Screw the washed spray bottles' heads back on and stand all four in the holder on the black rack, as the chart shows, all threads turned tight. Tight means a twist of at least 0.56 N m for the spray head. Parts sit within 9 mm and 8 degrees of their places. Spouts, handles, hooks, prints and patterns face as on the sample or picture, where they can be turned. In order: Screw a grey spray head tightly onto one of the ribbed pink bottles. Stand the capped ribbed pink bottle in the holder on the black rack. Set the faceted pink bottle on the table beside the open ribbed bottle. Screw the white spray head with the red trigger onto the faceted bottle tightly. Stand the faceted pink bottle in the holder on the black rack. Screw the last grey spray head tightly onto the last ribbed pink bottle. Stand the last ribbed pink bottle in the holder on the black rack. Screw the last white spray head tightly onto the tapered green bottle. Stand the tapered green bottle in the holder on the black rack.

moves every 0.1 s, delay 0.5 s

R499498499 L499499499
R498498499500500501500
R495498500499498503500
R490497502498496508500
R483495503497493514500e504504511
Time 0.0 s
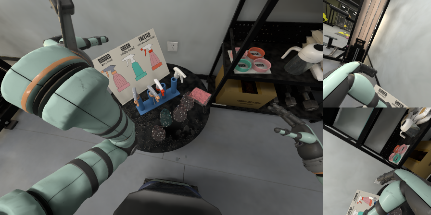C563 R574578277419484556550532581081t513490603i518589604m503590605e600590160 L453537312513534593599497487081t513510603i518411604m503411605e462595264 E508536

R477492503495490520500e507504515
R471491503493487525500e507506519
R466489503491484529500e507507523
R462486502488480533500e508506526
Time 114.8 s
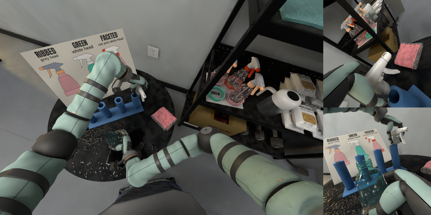C564 R459641273417550524528500596050t513507604i518568605m504572605e553597264 L484620328494600499406494466032t513484605i518439605m504441606e438586256 E488534

R528498523500519500500e508502498 L501457500t501480494m500508497
R529499523500522500500e504503496 L501457500500501499500t501482495i500513496m500507497
R529498524500523500500e501503496 L501458499t501483496i500512497
R526498522500522500500e498502497 L502464493500501500500t501483495m501506498
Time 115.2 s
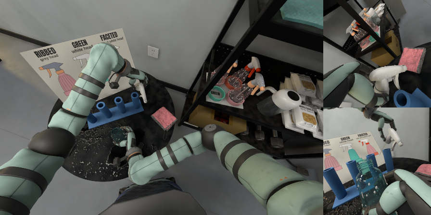C564 R467637279420550534539500592050t513507605i517568605m503572605e557596266 L485608328498600500406498466027t513480604i518441605m503441605e437583258 E488534

R523500520501520499500e497502498 L503471486500502500500
R518502515501515499500e498502498 L506483472500502500500t501481495
R513503511500509500500e500501499 L508495459500502500500t502479493i499514496m500508497
R510504508500505500500e501500500 L508501455499502500500t502476492i499516495
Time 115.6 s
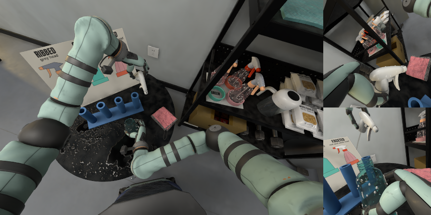C564 R480637291435550557566501575050t513507605i517568605m503572605e560597265 L485590328500600501406500467027t513481604i518441605m503441605e435576263 E488534

R509504507500504500500 L508503458499502500500t502475492m500509497
R506502504 L507504468499502499500
L504503478i498516495
L502501488499501500500
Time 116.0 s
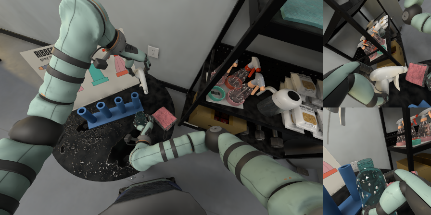C564 R489639299449550570581500559050t513507605i517568605m503572605e560597264 L488582317500600501405500470027t513481604i519442605m504441605e432578261 E488534

L501499495
Lt502478493i499514496m501508497
Lt502483495i500511497m501506498
L500498500499499499500
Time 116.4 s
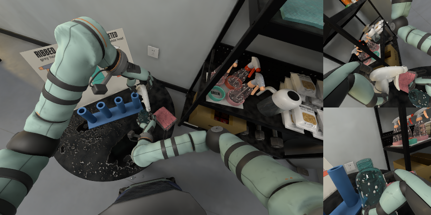C564 R491641301452550572583500556050t513507605i517568605m503572605e560597265 L490584303500600501404501472027t512480604i518442605m503441605e427583256 E488534

Rt500528495m500490498 L499498500497494495500
L498498499494489490500
L497499499492486486500e501517485
L497498499492484485500
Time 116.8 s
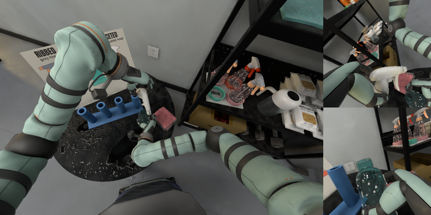C564 R491641301452550572583500556050t513507605i517568605m504572605e560597265 L491584302500600500404500472027t512481604i518441605m503441605e427583256 E488534

L496498498492483485500
L496499498491483485500
L497499499491483485500e506520480
L497499499491483485500
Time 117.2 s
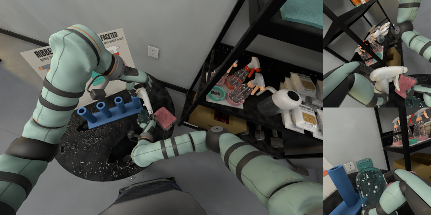C564 R491641301452550572583500556050t513507605i517568605m503571605e560597265 L490584302515599493410510458027t513481604i518442605m504441605e426588252 E488534

L497500498492483485500
L497499498492483485500
L498499497491484485500
L498500497491484485500e507515477
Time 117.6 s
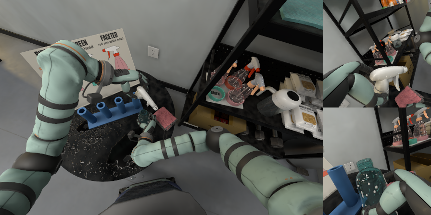C564 R491641301452550572583500556050t513507605i517568605m503571605e561597265 L490584301539591487428522434027t513481604i518442605m504441605e427596244 E488534

L498500498492483485500e504513476
L497500498492483485500e499511477
L498499497492485486500e498509479
L498499497494488488500
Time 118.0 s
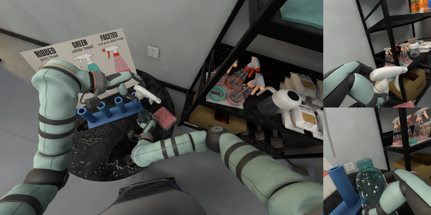C564 R491641301452550572583500556050t513507605i517568605m503571605e561597265 L489584301563577489453525415027t513481604i518442605m504441605e430603234 E488534

L500499498497493493500
L501499499
hold
hold
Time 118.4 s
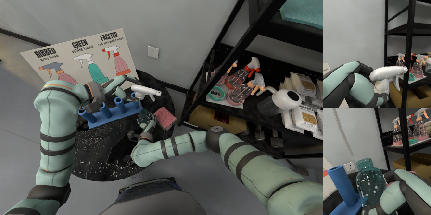C564 R491641301452550572583500556050t513507605i517568605m503571605e561597265 L488584300580560498482521404027t512481604i518442605m504441605e430608224 E488534

L500503499499500501500
L501508500
L502513500500500501500e494501496
L502517499500500501500e489500493
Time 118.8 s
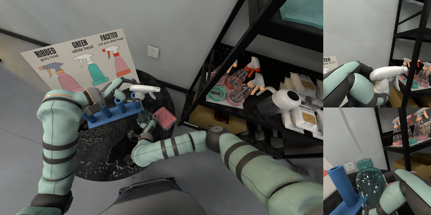C564 R491641301452550572583500556050t513507605i517568605m503571605e560597265 L488584300584555502489519402027t512481604i518442605m504441605e432610221 E488534

L502522499e495502490
L502526499
L502527499
L502527499
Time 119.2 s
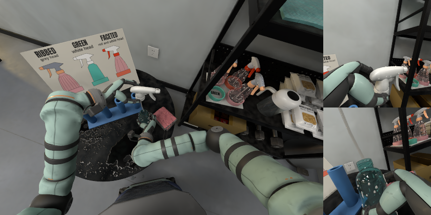C564 R491641301452550572583500556050t513507605i517568605m503572605e560597265 L489588300583556501489518402027t512481604i518442605m504441605e431610219 E488534

L502525499t502481495i499512497m500507498
L502523499t502483496i499511497e498501494
Rt499528495 L501519500e491499497
L500515500e493499499
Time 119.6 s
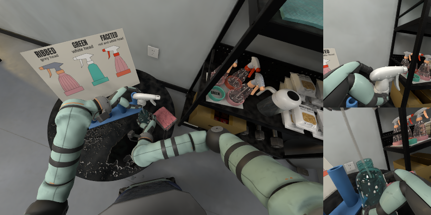C564 R491641301452550572583500556050t513507605i517568605m503572605e560597265 L489600300583556501489518402027t512481604i518442605m504441605e431612214 E488534

L500511499
L500507499
hold
hold
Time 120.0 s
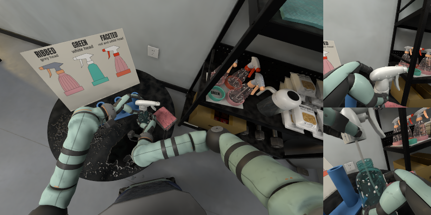C564 R491641301452550572583500556050t513507605i517568605m503572605e560597265 L490610300583556501489518402027t513481604i518442605m503441605e430612210 E488534

hold
L501501500501500500500
L502503500502500499500
L502504500
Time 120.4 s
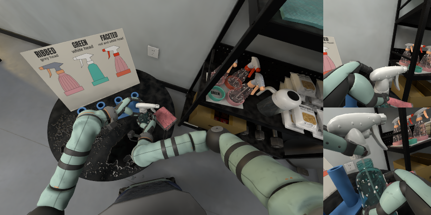C564 R491641301452550572583500556050t512507605i517568605m503572605e561597265 L490615300583556501489518402027t513481604i518442605m503441605e429612209 E488534

L501504500500502500500
L500502500500506500500
L500500501500510500500
L500500502500513500500t501480494i499513496m501507497
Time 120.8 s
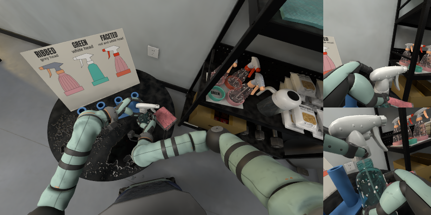C564 R491641301452550572583500556050t512507605i517568605m503572605e561597265 L490615301583556502489519402027t513481604i518442605m503441605e430612209 E488534

L500500501500515500500t500477493i499515496
L500500501500516501500t500475492i499517495m501508497
L500500501500516501500
L500500501500514500500t499475492
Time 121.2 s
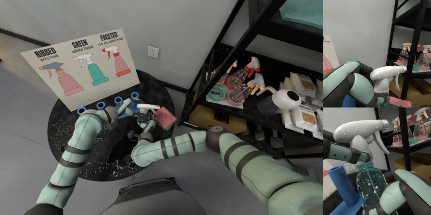C564 R491641301452550572583500556050t512507605i517568605m503572605e560597265 L491617301583555497483520403027t514481604i518442605m503441605e428612210 E488534

L500500502500512500500t498475492
L500500501500507500500
L500500500
hold
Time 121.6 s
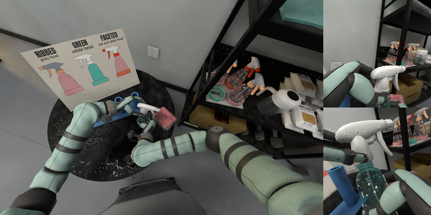C564 R491641301452550572583500556050t512507605i517568605m503572605e560597265 L491617301579556476459519411027t515481604i518441605m504442604e422607223 E488534

hold
Lt498487497i500509498m500504499
L501498500t499500500i500501500m500501500
Lt500501500i500499500m500499500
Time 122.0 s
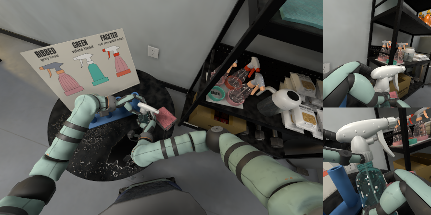C564 R491641301452550572583500556050t512507605i517568605m503572605e560597265 L490617301577555467450519416027t516481604i518441605m504442604e421604228 E488534

Lt500501500i500498500m500498500
Lt500501500i500498500m500497500
L500498499t500502500i500497500m500497500
Lt498508500i500492500m500492500
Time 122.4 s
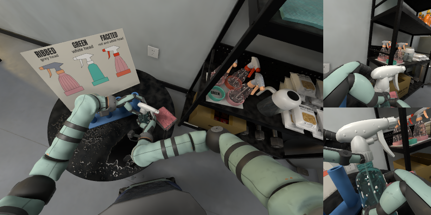C564 R491641301452550572583500556050t512507605i517568605m503572605e560597265 L491617301577555467450519416028t516482605i518441605m504442605e421604228 E488534

Lt497512500i500488500m500488501
hold
Lt498505500m500494500
hold
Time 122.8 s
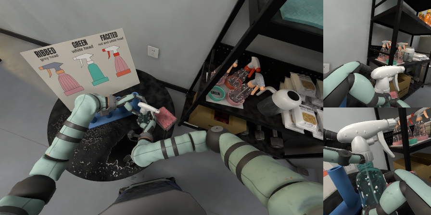C564 R491641301452550572583500556050t512507605i517568605m503572605e561597265 L491617301576555467450519416033t516484605i518438605m504439605e421604228 E488534

L501498499502501504500
L502497498506501512500
L503497498509502519500
L504497497511503523500e494492511
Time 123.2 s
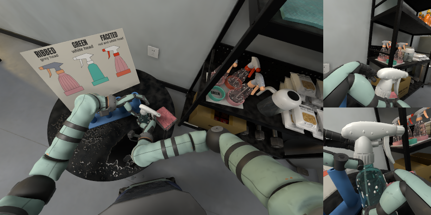C564 R491641301452550572583500556050t512507605i517568605m503572605e561597265 L491617301576555467450519416055t513495605i518427606m504427606e421604228 E488534

L504496497512503525500e497492512
L504496497513503526500
L505497496513503526500
L505497496512503526500
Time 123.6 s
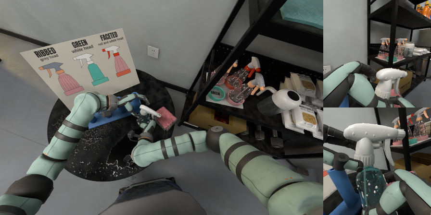C564 R491641301452550572583500556050t512507605i517568605m503572605e561597265 L491617301565570471445517418056t513495605i518426605m504426605e419602230 E488534

L505497497512503526500
L505498497513503526500
L504498497512505524500
L504499497509508521500
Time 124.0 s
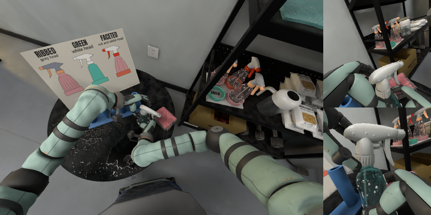C564 R491641301452550572583500556050t512507605i517568605m503572605e561597265 L492617300537591482437510423056t513495605i518426605m504426605e418600234 E488534

L504499497506511517500
L502500497503515513500
L501500498499517508500
L500500499497518504500
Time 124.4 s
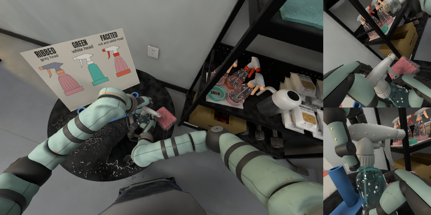C564 R491641301452550572583500556050t512507605i517568605m503572605e560597265 L492617300493600503431497428056t513495605i518426605m504426605e421595242 E488534

L500500499496515502500t500497500i500504500m500505500
hold
Lt500497500i500505500m500505500
L500498500500500500500t500497500i500505500m500505500
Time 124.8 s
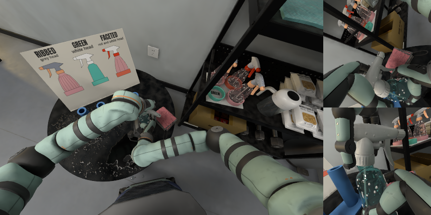C564 R491641301452550572583500556050t512507605i517568605m503572605e560597265 L493618299475596512419486444056t513495605i518426605m504426605e423591247 E488534

Lt500497500i500505500m500505500
Lt500497500i500505500m500505500
Lt500496500i500505500m499505500
Li500505500m499505500
